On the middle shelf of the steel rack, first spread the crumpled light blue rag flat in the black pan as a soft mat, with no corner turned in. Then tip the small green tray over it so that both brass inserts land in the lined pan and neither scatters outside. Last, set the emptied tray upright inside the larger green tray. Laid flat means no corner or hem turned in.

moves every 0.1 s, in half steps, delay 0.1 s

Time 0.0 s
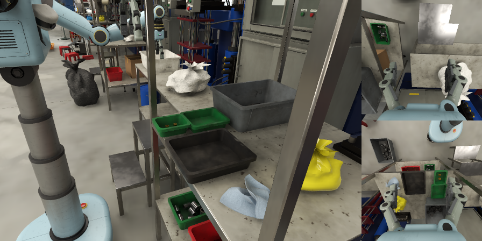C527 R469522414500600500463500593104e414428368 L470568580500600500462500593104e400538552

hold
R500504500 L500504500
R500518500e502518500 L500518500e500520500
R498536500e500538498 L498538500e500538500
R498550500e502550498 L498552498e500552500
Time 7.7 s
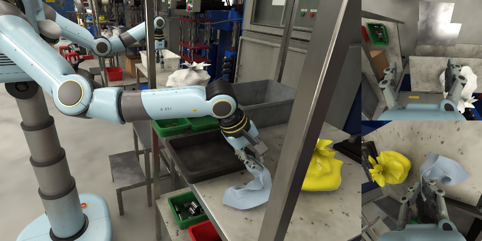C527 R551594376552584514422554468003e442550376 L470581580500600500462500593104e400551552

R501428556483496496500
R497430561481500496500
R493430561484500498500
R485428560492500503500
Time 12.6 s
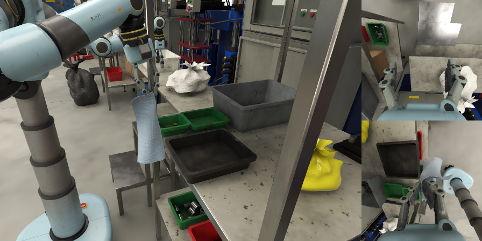C527 R480557402521598504409521463002e421524340 L470581580500600500462500593104e400551552

hold
hold
hold
R500500500
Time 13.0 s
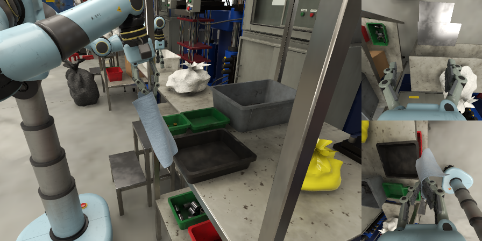C527 R480557402521598504409521463002e421524340 L470581580500600500462500593104e400551552

hold
hold
hold
hold
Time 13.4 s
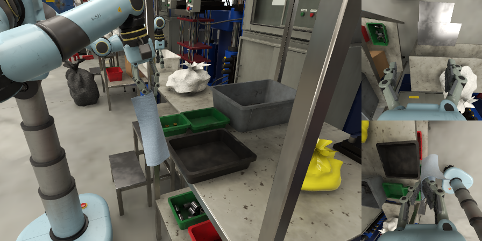C527 R480557402521598504409521463002e421525340 L470581580500600500462500593104e400551552

hold
hold
hold
hold
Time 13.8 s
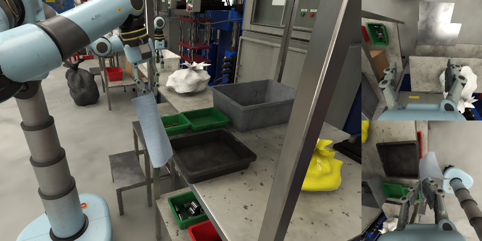C527 R480557402521598504409521463002e421525340 L470581580500600500462500593104e400551552

hold
hold
hold
hold
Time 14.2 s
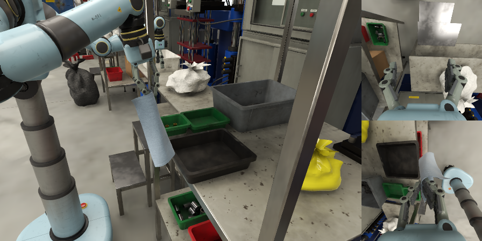C527 R480557402521598504409521463002e421525340 L470581580500600500462500593104e400551552

hold
hold
hold
hold
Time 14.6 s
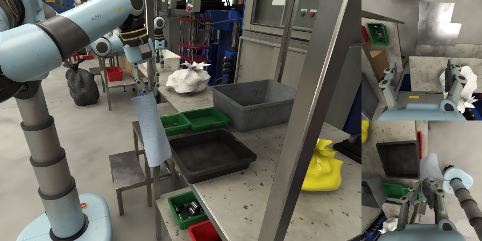C527 R480557402521598504409521463002e421525340 L470581580500600500462500593104e400551552

hold
hold
hold
hold
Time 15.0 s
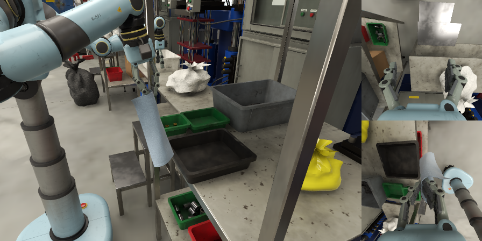C527 R480557402521598504409521463002e421525340 L470581580500600500462500593104e400551552

hold
hold
hold
hold
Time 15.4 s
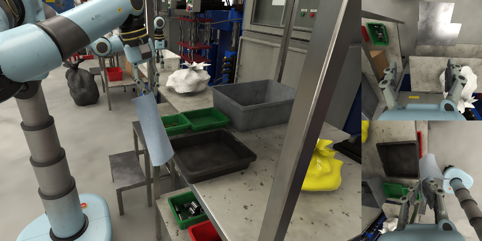C527 R480557402521598504409521463002e421525340 L470581580500600500462500593104e400551552

hold
hold
hold
hold
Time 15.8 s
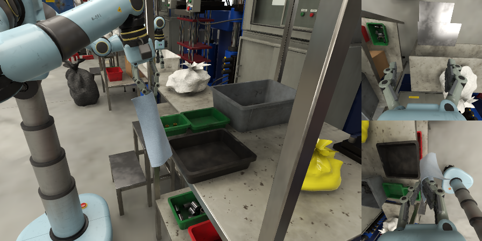C527 R480557402521598504409521463002e421525340 L470581580500600500462500593104e400551552

hold
hold
hold
hold
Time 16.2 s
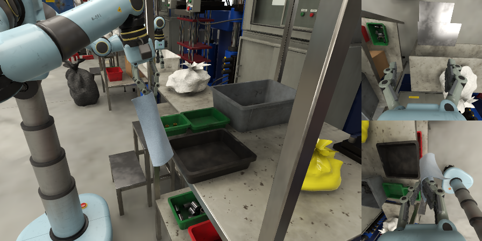C527 R480557402521598504409521463002e421525340 L470581580500600500462500593104e400551552

hold
hold
hold
hold
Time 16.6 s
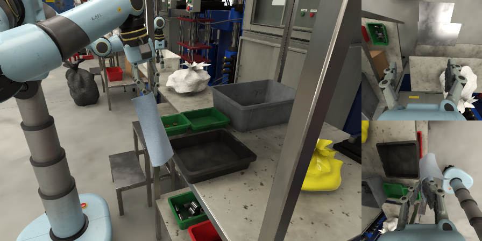C527 R480557402521598504409521463002e421525340 L470581580500600500462500593104e400551552

hold
hold
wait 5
R500510500500500502500
R500524500499500506500
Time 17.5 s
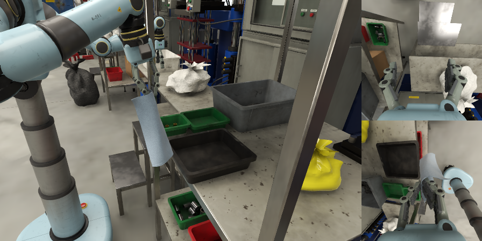C527 R480557402521598504409521463002e421525340 L470581580500600500462500593104e400551552

R502548498499500512500
R503566496500500516500
R505580493498500518500
R507584495498500518500
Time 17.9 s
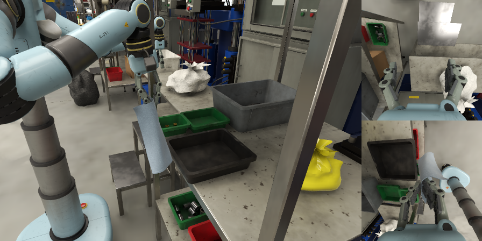C527 R480566402513599504408514463002e421536345 L470581580500600500462500593104e400551552

R508584497500500518500
R510580497502500516500
R512570497502500514500
R510560497499500510500
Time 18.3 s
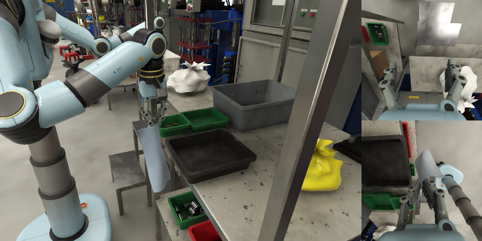C527 R482583401500600505407502463002e421552355 L470581580500600500462500593104e400551552

R508542497499500506500
R504526498500500504500
R502510498
hold
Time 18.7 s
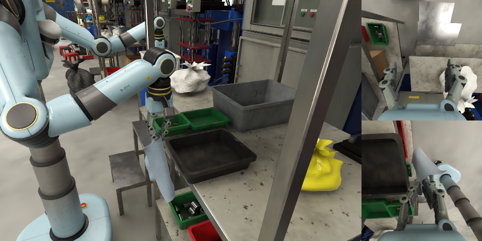C527 R483593400494600505407497463002e420559361 L470581580500600500462500593104e400551552

hold
hold
hold
hold
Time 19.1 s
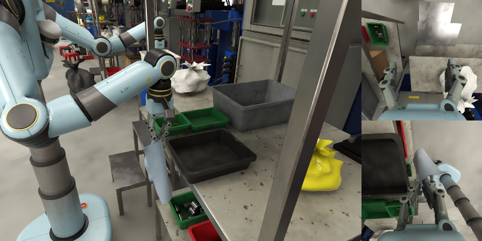C527 R484593400494600505407497463002e420559361 L470581580500600500462500593104e400551552

hold
hold
hold
hold
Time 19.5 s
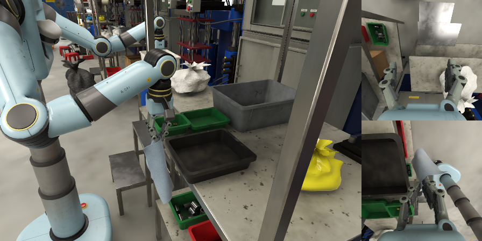C527 R484593400494600505407497463002e420559361 L470581580500600500462500593104e400551552

hold
hold
hold
hold
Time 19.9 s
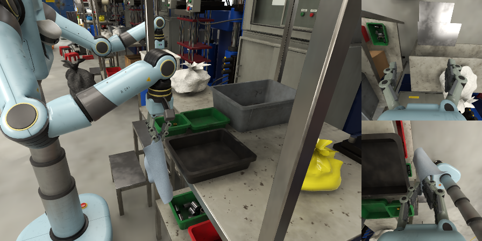C527 R484593400494600505407497463002e420559361 L470581580500600500462500593104e400551552

hold
hold
hold
hold
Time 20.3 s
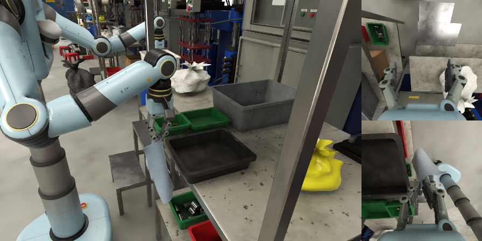C527 R484593400494600505407497463002e420559361 L470581580500600500462500593104e400551552

hold
hold
hold
hold
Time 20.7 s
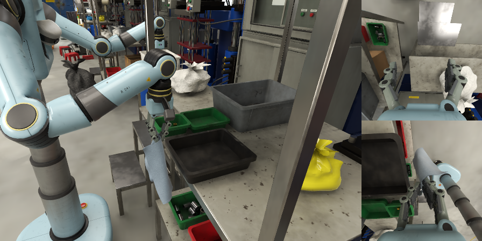C527 R484593400494600505407497463002e420559361 L470581580500600500462500593104e400551552

hold
hold
R502502502502496500500
R509508505506492497500
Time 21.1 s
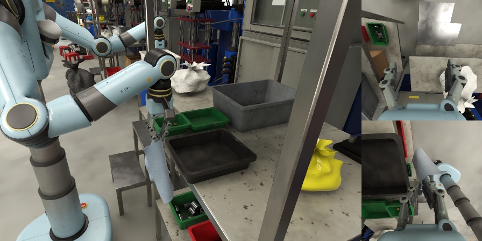C527 R484593400494600505407497463002e420559361 L470581580500600500462500593104e400551552

R517516508513484494500
R525524511517480494500
R532528514519478492500
R539528520521480491500
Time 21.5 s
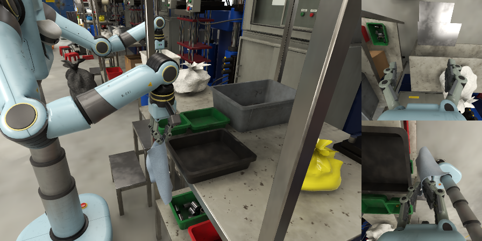C527 R487596401496599513411502454002e420559361 L470581580500600500462500593104e400551552

R543524521519486490500
R549520522515494490500
R555518522511502489500
R559516523509508489500
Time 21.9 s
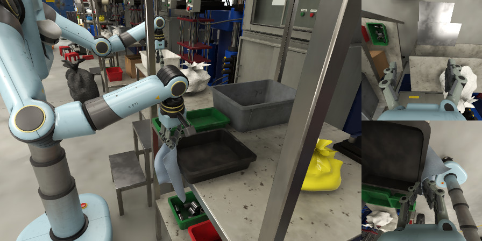C527 R495602405499597525416513447002e422562365 L470581580500600500462500593104e400551552

R561514525505512489500
R561512525501516490500
R559510523497518488500
R557508519493518489500
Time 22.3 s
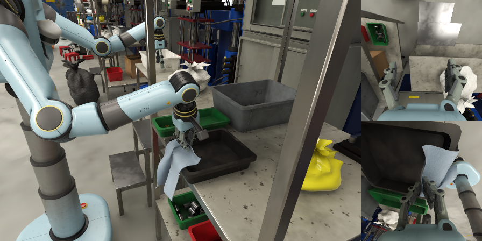C527 R507605410507596529414520453002e427565375 L470581580500600500462500593104e400551552

R544506515491514491500
R529504511493510493500
hold
R504498500
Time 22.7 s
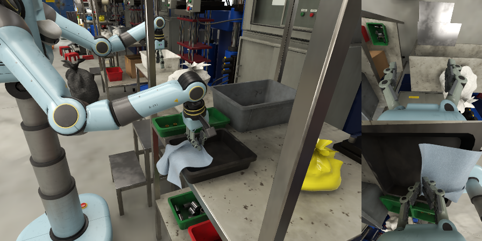C527 R516607414515596523411523460002e431566383 L470581580500600500462500593104e400551552

hold
hold
hold
hold
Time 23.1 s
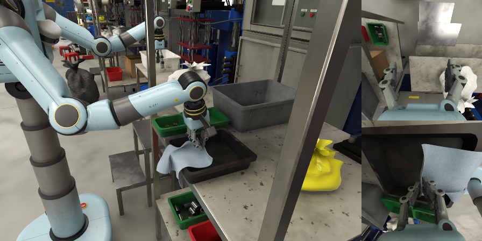C527 R517607414516596523411524461002e431566384 L470581580500600500462500593104e400551552

hold
hold
hold
hold
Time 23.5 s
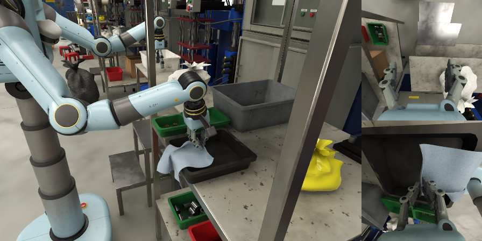C527 R517607414516596523411524461002e431566384 L470581580500600500462500593104e400551552

hold
hold
hold
hold
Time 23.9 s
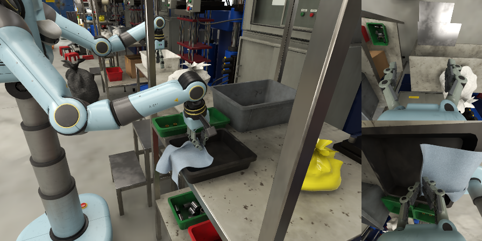C527 R517607414516596523411524461002e431566384 L470581580500600500462500593104e400551552

hold
hold
hold
hold
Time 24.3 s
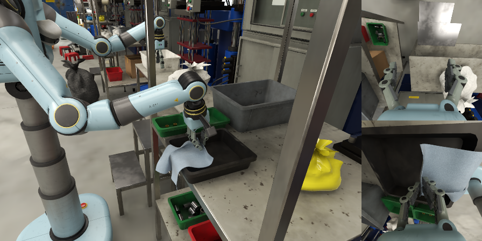C527 R517607413516596523411524461002e431566384 L470581580500600500462500593104e400551552

hold
hold
hold
hold
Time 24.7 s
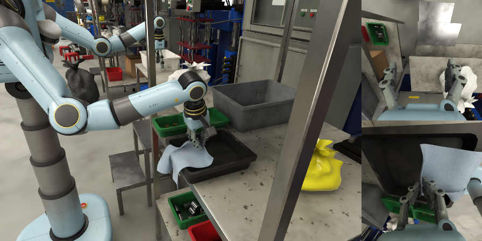C527 R517607413516596523411524461002e431566384 L470581580500600500462500593104e400551552

hold
hold
hold
hold
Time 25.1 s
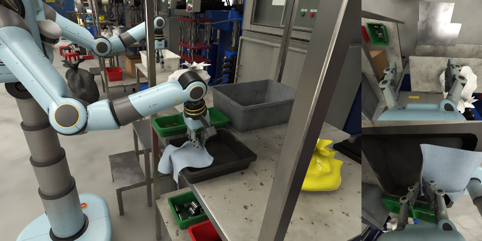C527 R517607414516596523411524461002e431566384 L470581580500600500462500593104e400551552

hold
hold
hold
hold
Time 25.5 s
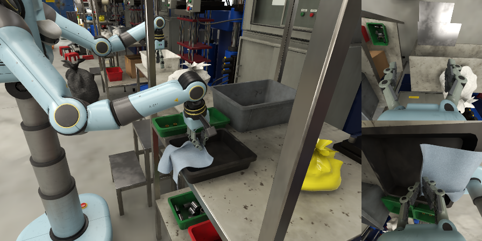C527 R517607414516596523411524461002e431566384 L470581580500600500462500593104e400551552

hold
hold
hold
hold
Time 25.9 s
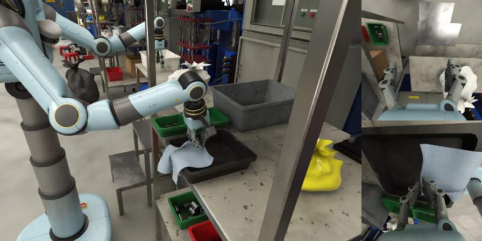C527 R517607414516596523411524461002e431566384 L470581580500600500462500593104e400551552

hold
hold
hold
R505500495500502500500
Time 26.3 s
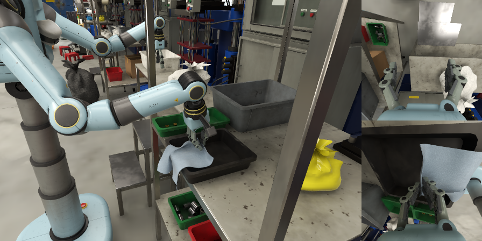C527 R517607414516596523411524461002e431566384 L470581580500600500462500593104e400551552

R513500490
R526500483502504498500
R536500480502504496500
R544500483501504492500
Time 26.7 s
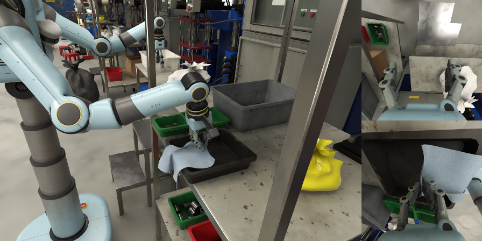C527 R519608412516596523411524462002e433565384 L470581580500600500462500593104e400551552

R545502491499504492500
R536502496499504494500
R524500499500504496500
R512500501500502496500
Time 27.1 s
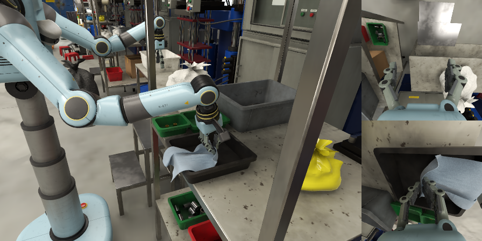C527 R528608409520595523411528464002e438562387 L470581580500600500462500593104e400551552

hold
hold
hold
hold
